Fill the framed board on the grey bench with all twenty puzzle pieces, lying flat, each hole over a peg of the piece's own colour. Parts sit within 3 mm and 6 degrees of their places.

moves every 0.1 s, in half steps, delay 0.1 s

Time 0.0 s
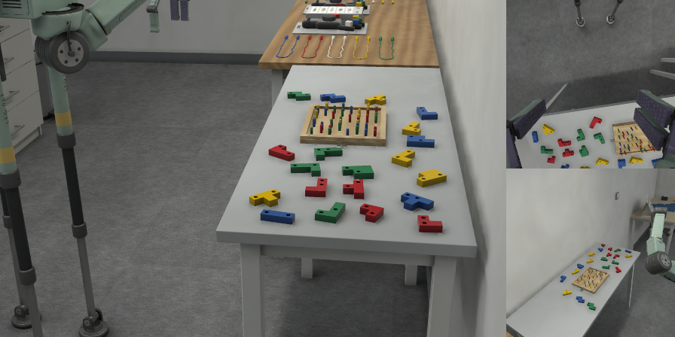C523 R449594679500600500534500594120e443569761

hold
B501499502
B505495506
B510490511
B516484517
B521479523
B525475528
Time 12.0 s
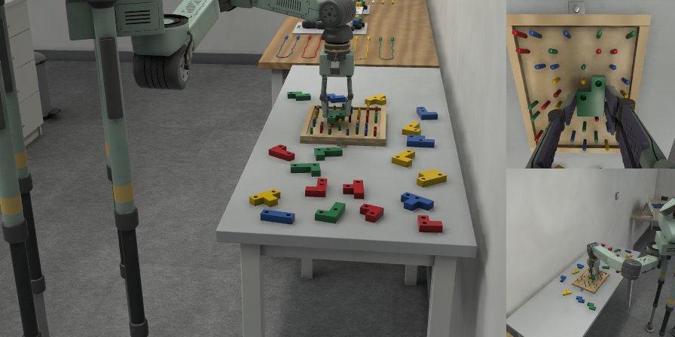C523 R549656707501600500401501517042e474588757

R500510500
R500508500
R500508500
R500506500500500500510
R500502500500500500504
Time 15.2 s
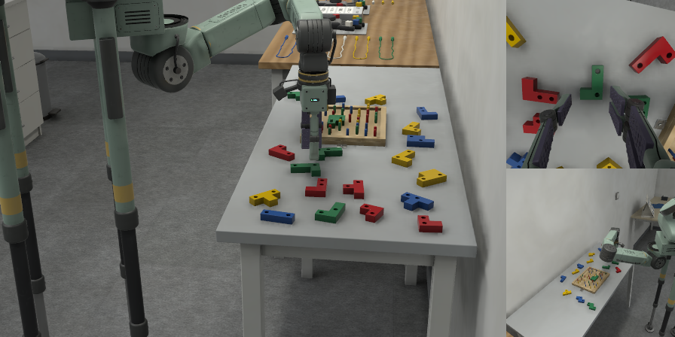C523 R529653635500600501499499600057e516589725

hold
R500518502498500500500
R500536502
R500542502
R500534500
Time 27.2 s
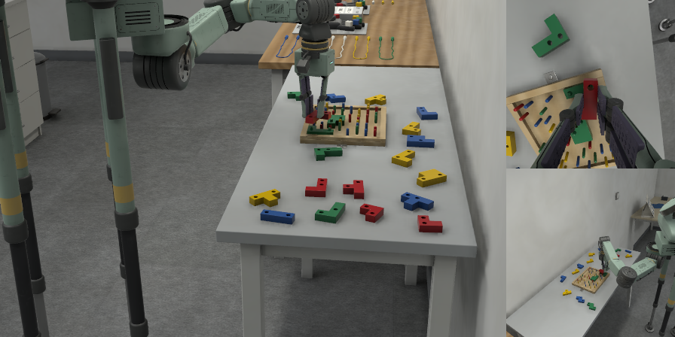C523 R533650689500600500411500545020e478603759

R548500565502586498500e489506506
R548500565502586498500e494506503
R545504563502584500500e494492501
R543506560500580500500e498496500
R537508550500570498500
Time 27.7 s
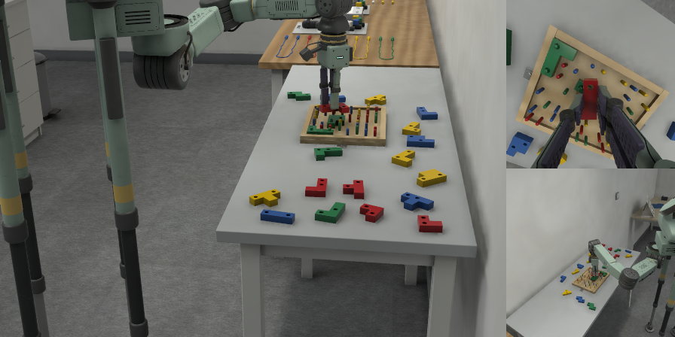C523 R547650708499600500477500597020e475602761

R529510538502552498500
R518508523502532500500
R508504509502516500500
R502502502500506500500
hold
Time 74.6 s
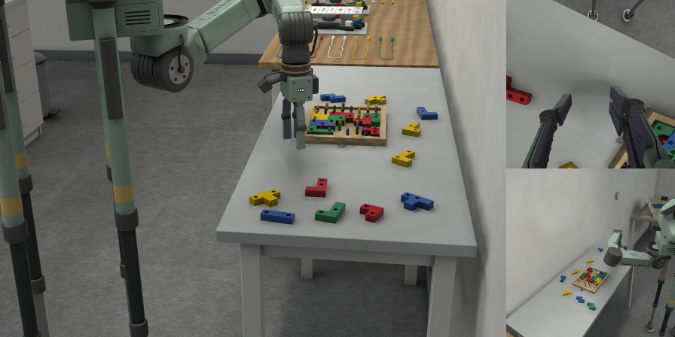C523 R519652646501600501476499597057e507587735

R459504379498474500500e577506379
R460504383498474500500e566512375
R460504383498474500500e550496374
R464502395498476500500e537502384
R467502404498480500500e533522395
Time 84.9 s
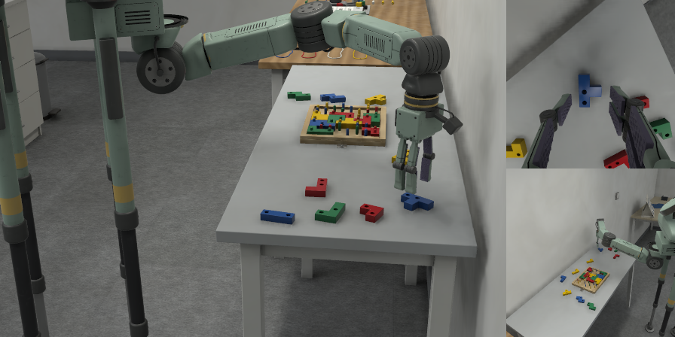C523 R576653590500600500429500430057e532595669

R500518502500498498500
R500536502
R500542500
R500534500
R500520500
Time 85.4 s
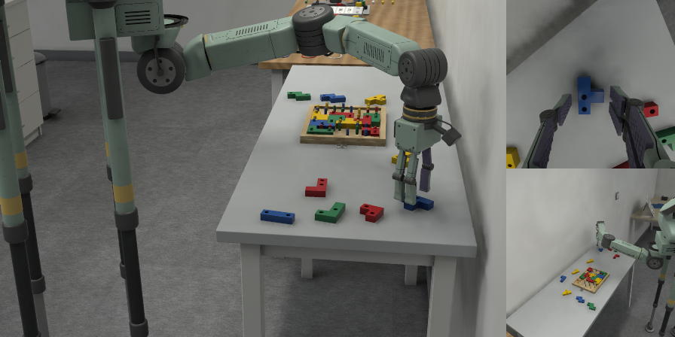C523 R576660591500600500430500429057e533597670

R500510500
R500506500
hold
hold
R500500500500498500479
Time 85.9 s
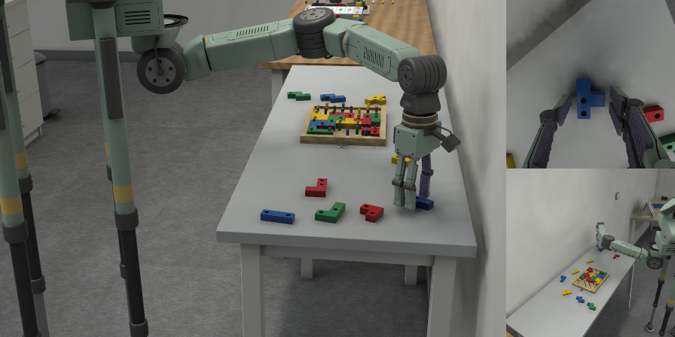C523 R576662591501600500430500429057e533598671

hold
hold
hold
hold
hold
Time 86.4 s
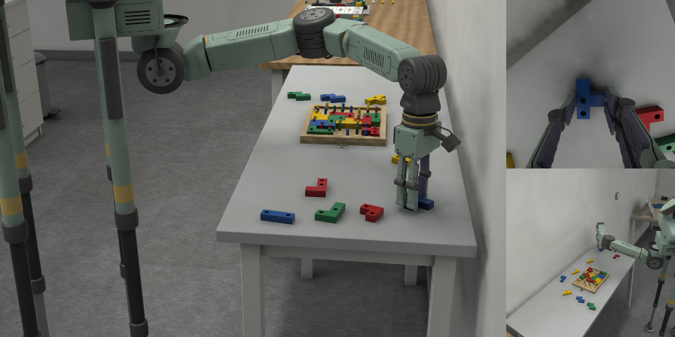C523 R576662591501600500430500428042e533598671

R500496500
R500480500
R500466500
R500472500
hold
hold
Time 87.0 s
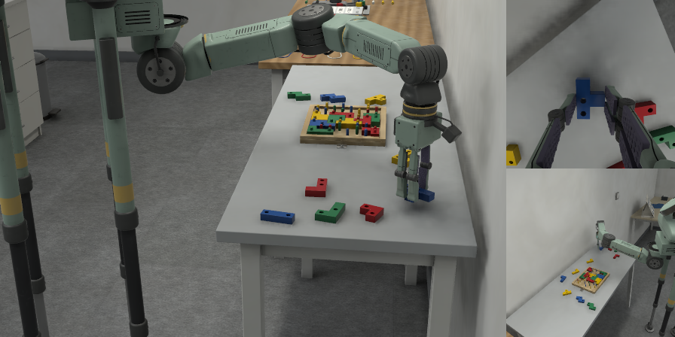C523 R576657591501600500430500428042e532596670

hold
R496494513
R493488530500496500500
R486486561500492500500
R478488585500488502500
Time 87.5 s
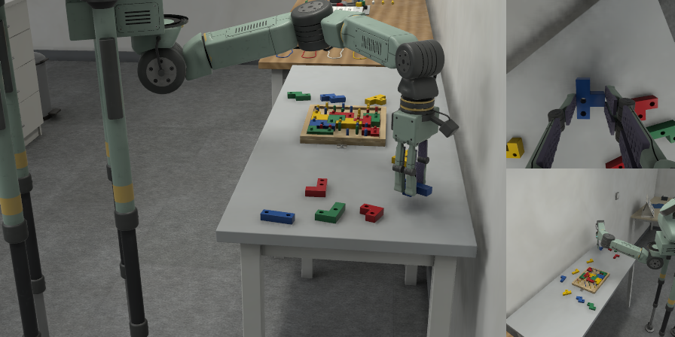C523 R575656595501600500431500427042e532595674

R473490606500486502500
R471492618500484502500
R471494625500484502500
R471492625502484502500e459486615
R470490623502484502500e453490607
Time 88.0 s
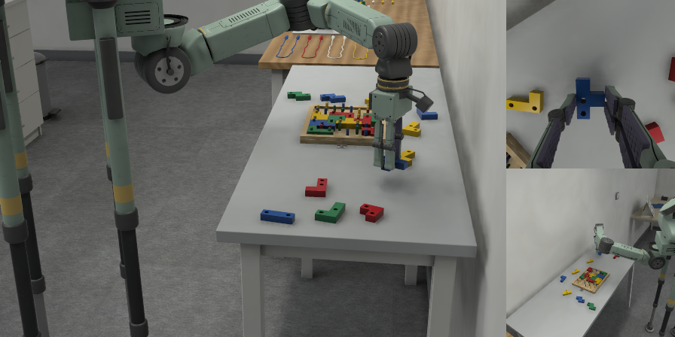C523 R568653624501600499442500419042e527589702

R470490623500484502500
R469488625500482502500
R470488623500482502500
R470490623502484502500
R470492621502484502500
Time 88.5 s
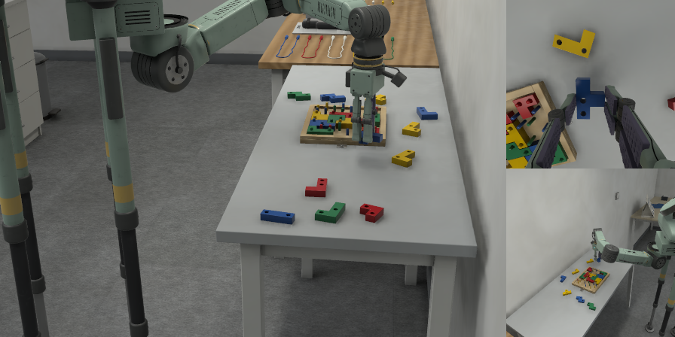C523 R560650656501600499455500411042e511586730

R471496625500484502500
R470498623500484502500
R470500621500484502500
R471500625502482502500
R472502620500484500500
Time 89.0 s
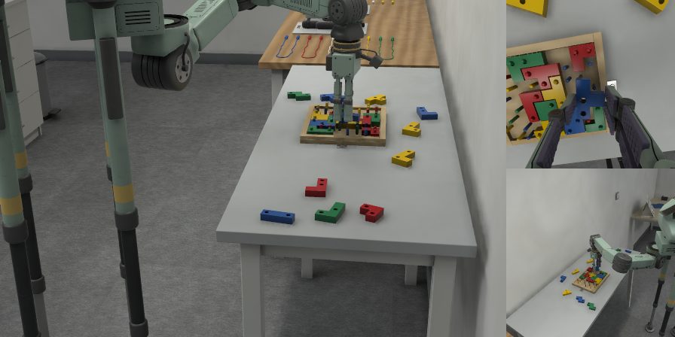C523 R551650689500600499468499405042e488586750

R472504620500484500500
R472506610502486502500
R476508597502486502500
R483510570502490500500
R491508542500494500500
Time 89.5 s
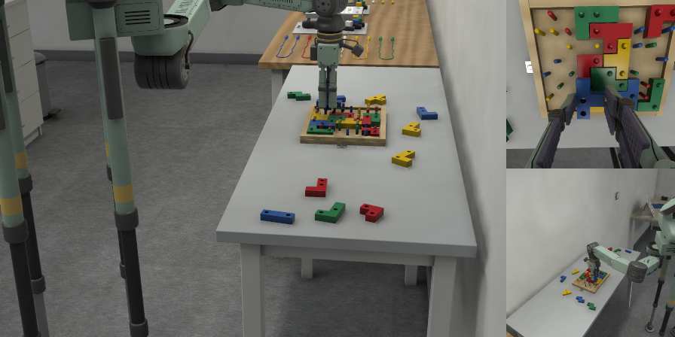C523 R545651716500600500481500402042e466589760

R495504519
hold
hold
hold
R500502500
R500508500500500498500
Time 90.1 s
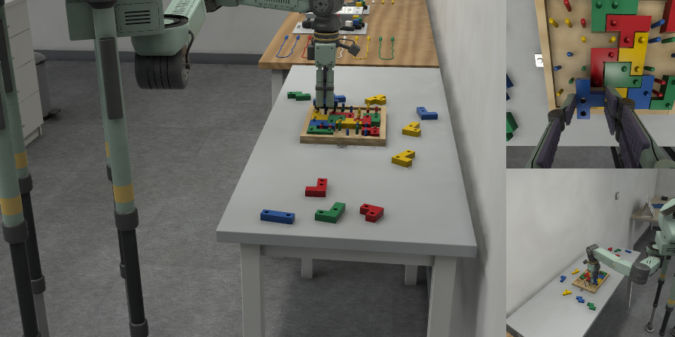C523 R543652721500600500483500401042e462589761

R500510500
R500510500500500498500
R500510500
R500510500
R500510500
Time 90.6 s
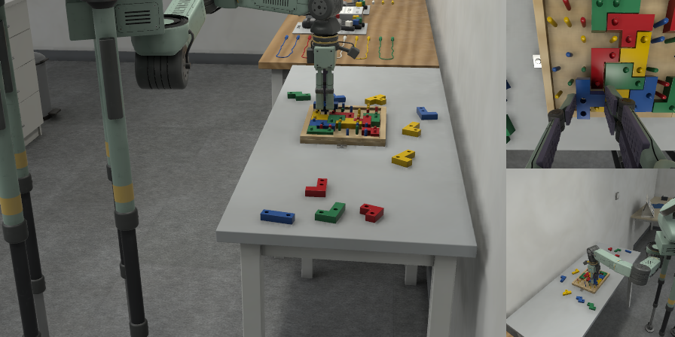C523 R543654721501600500483500401042e461591762

R500508500
R500508500
R500508500
R500508500
R500506500
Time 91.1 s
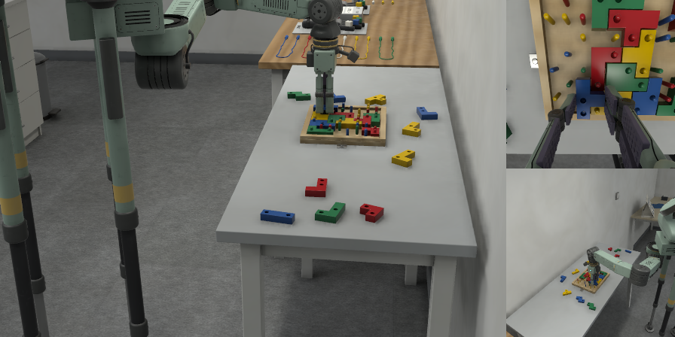C523 R543656721501600500483500401042e462592762

R500504500500500500510
R500502500500500500504
hold
hold
hold
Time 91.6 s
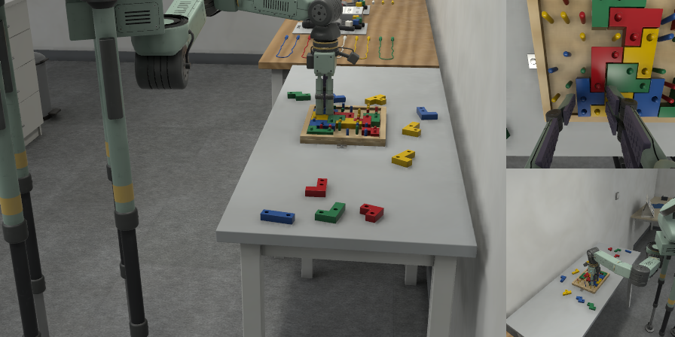C523 R543658721501600500483500401046e462592762

hold
R500478500
R499460496
R496464487
R491482471500502500489
R486492443e515496495
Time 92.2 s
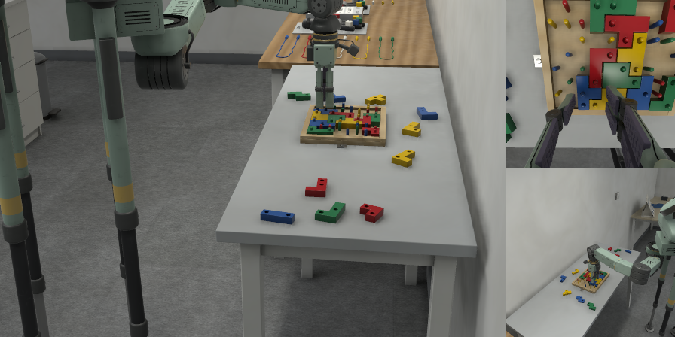C523 R543652721502600500483500401046e461589761

R478496417500504500500
R472498395
R468498386500504502500e548486482
R465500380500504502500e566512483
R468500382500504500500e573512477
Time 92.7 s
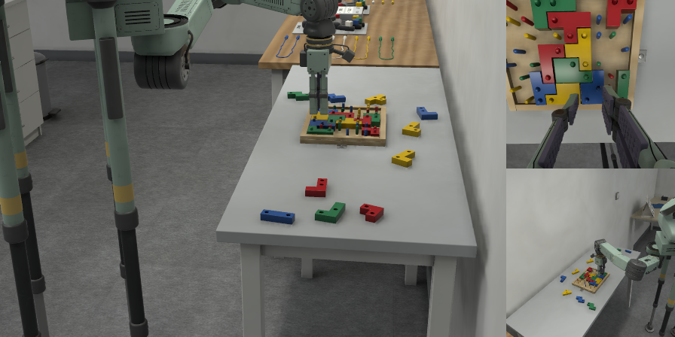C523 R537650698501600500480500402035e469586758

R467500378498504500500
R467500380498504500500e581486454
R468500382498504502500e593508450
R467500380498506502500e599510438
R468500382e591492426
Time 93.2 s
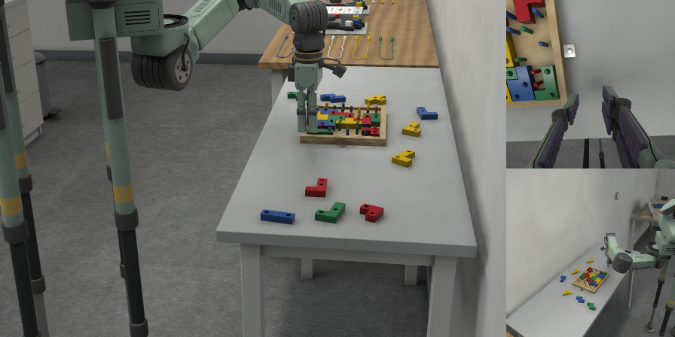C523 R528650666501600500477501403035e491587748

R467500378498504500500e595500413
R467500380500506500500e595514405
R470502381e584504396
R467500380498504500500e568488387
R467500380498504500500e563502384
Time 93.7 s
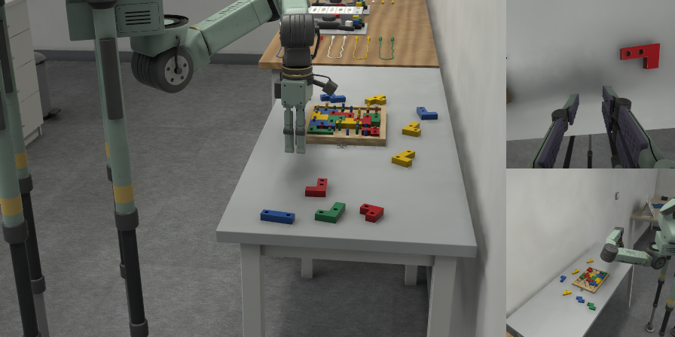C523 R520651634501600501472501404035e516587724

R467500380498504500500e560522378
R467500378498504500500e549518372
R467502380498506500500
R468502382
R471508391498504500500
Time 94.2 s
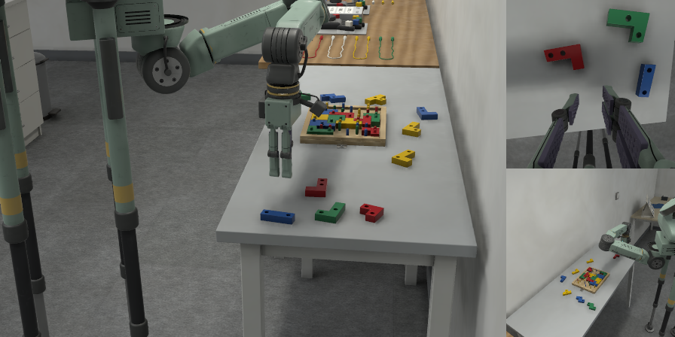C523 R512651605500600500469500405035e529588690

R475510403498504500500
R484510430
R491510457
R497506480
hold
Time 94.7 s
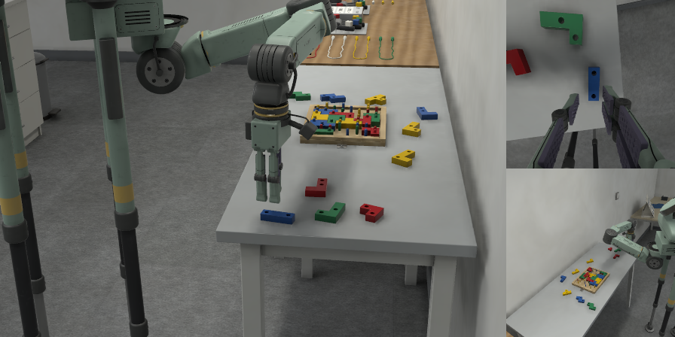C523 R505653580500600500466500406035e530588667

hold
hold
hold
R496518503500502500500
R494536503
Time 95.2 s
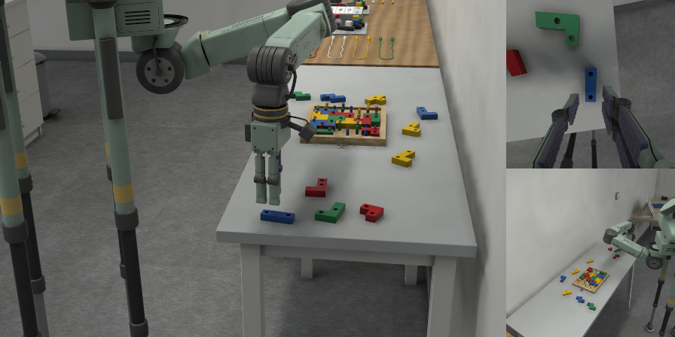C523 R505653580500600500466500406035e530588667

R494540501
R498532500
R500522500
R500512500
hold
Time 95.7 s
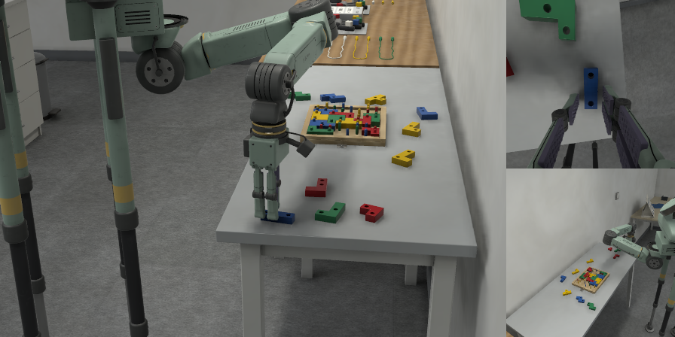C523 R504661580500600500465500406035e531592666

hold
R500500500500500500479
hold
hold
hold
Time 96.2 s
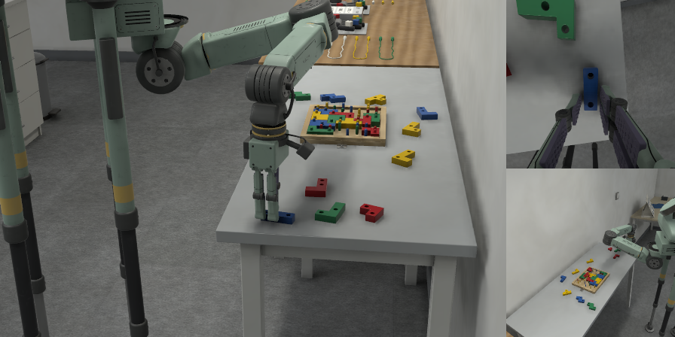C523 R504662580500600500465500406024e531592666

hold
hold
R500498500
R500482500
R500466500
R500472500
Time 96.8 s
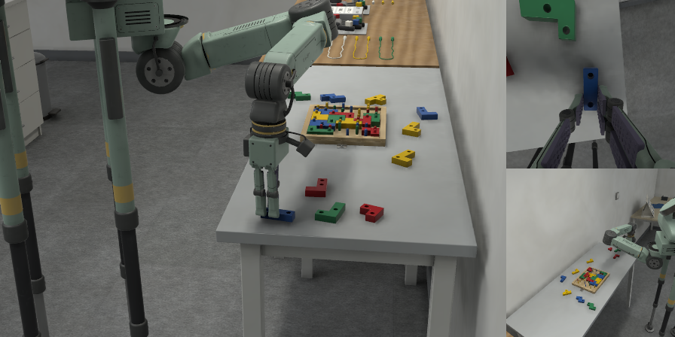C523 R504660580500600500465500406020e531592666

R500488500
hold
hold
R506494513
R513490528
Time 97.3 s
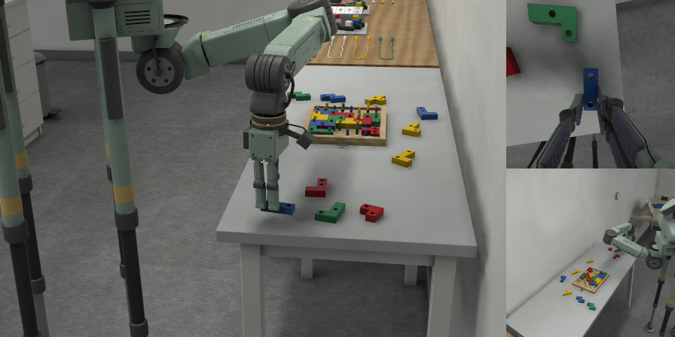C523 R504657580500600500465500406020e530590666

R525488553500498500500e504500556
R537490573500496500500e502502581
R546492592500494500500e497502602
R552494603502494500500
R553496607502494500500
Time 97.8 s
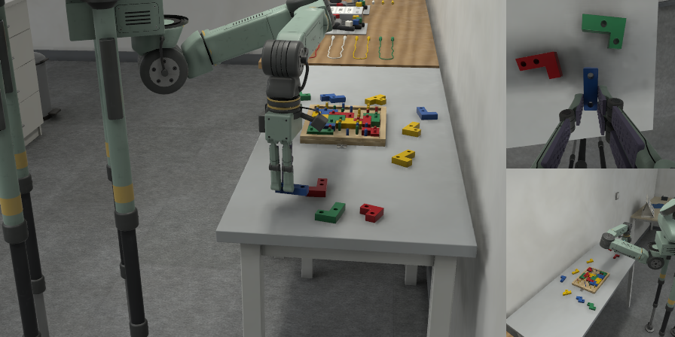C523 R513654598500600499468499405020e530590684

R553496607502494500500
R553494607502494500500
R553494607502496502500
R555494606500496502500
R555494606500494500500
